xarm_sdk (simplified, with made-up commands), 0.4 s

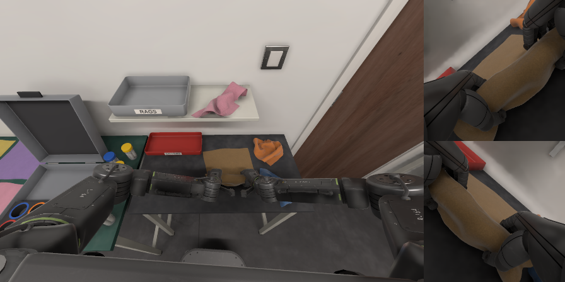R 451 -127 16, 5 13 -99, 98 19 7, 20, tips 14 27 103, 18 60 105, 3 58 105, -10 55 103, -23 55 92. L 446 -12 15, 6 -11 -99, -100 4 -7, 17, tips 14 -27 103, 17 -58 105, 3 -56 104, -10 -55 103, -23 -57 92. Base. Camera 130 3 708, 63 4 -78, 6 -100 0
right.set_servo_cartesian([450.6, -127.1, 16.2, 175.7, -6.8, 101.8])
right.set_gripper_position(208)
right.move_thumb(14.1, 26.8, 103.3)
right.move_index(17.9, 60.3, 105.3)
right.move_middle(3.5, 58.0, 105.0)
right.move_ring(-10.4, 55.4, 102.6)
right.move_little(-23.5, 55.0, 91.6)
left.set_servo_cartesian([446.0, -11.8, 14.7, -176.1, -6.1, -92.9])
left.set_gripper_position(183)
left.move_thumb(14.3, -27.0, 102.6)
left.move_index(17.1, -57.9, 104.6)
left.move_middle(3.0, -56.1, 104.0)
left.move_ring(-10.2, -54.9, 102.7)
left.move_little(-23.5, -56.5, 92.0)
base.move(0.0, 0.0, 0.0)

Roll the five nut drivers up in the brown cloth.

right.set_servo_cartesian([450.7, -127.1, 15.2, 175.8, -6.7, 101.8])
right.set_gripper_position(49)
right.move_thumb(15.0, 42.8, 97.8)
right.move_index(17.2, 47.8, 102.4)
right.move_middle(3.7, 52.7, 103.4)
right.move_ring(-10.2, 54.0, 102.1)
right.move_little(-23.4, 55.1, 91.6)
left.set_servo_cartesian([445.9, -11.4, 15.0, -176.1, -6.2, -92.8])
left.set_gripper_position(26)
left.move_thumb(15.0, -41.5, 98.2)
left.move_index(17.6, -48.0, 102.8)
left.move_middle(3.1, -54.2, 103.6)
left.move_ring(-10.5, -53.7, 102.2)
left.move_little(-23.3, -55.3, 91.9)
base.move(-0.1, 0.0, 0.0)
